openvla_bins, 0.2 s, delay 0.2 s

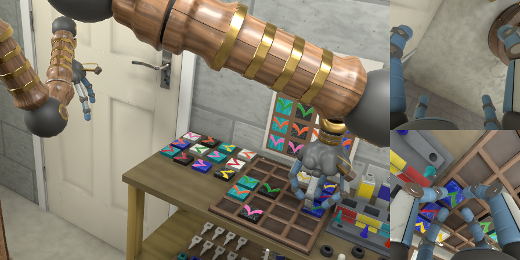R 324 188 1083, -9 89 44, -85 -30 43, 47, tips 0 -33 179, 33 0 179, 0 33 179, -33 0 179. L -464 -87 1446, -10 89 44, 78 34 -52, 195, tips 0 110 179, 110 0 179, 0 -110 179, -110 0 179. Base. Camera 1461, 10 -89 -44

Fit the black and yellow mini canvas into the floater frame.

98 113 142 128 128 128 63 128 128 128 128 128 128 128 128 128 128 128 128 128 128 128 128 128 128 255 128 128 128 128 128 128 128 128 128 128 128 128 128 128 128
